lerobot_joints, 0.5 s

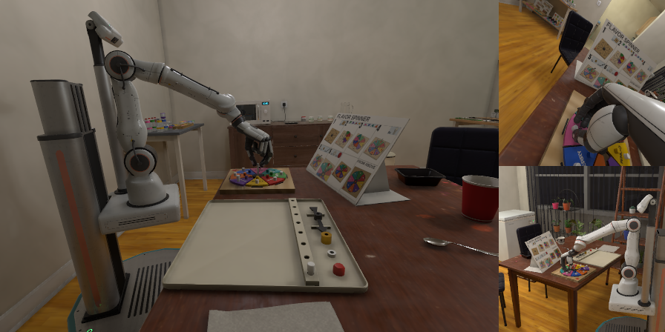R joints 0 -9 127 -40 37 39, 555 -40 62, 0 0 -100, 90 -44 0, 12, tips 21 48 176, 33 81 177, 9 82 179, -14 61 80, -31 59 73. Torso joints 286. Base. Camera 214 -1045 336, 27 93 -26, 96 -29 -4
{"j1.pos": -0.1, "j2.pos": -8.6, "j3.pos": 126.6, "j4.pos": -40.3, "j5.pos": 37.0, "j6.pos": 38.9, "grip.pos": 9, "thumb_x.pos": 21.3, "thumb_y.pos": 48.4, "thumb_z.pos": 176.5, "index_x.pos": 33.4, "index_y.pos": 80.6, "index_z.pos": 177.3, "middle_x.pos": 9.0, "middle_y.pos": 82.1, "middle_z.pos": 178.8, "ring_x.pos": -14.0, "ring_y.pos": 60.7, "ring_z.pos": 80.0, "little_x.pos": -31.2, "little_y.pos": 59.3, "little_z.pos": 72.8, "t1.pos": 285.8, "forward.pos": 0.0, "left.pos": 0.0, "turn_left.pos": 0.0}

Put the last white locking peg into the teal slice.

{"j1.pos": 11.7, "j2.pos": -12.6, "j3.pos": 122.7, "j4.pos": -33.8, "j5.pos": 43.2, "j6.pos": 25.3, "grip.pos": 21, "thumb_x.pos": 21.3, "thumb_y.pos": 41.4, "thumb_z.pos": 176.4, "index_x.pos": 33.5, "index_y.pos": 91.7, "index_z.pos": 177.4, "middle_x.pos": 9.1, "middle_y.pos": 92.0, "middle_z.pos": 177.8, "ring_x.pos": -13.8, "ring_y.pos": 57.5, "ring_z.pos": 93.1, "little_x.pos": -30.2, "little_y.pos": 56.1, "little_z.pos": 83.4, "t1.pos": 285.8, "forward.pos": 0.0, "left.pos": 0.0, "turn_left.pos": 0.0}
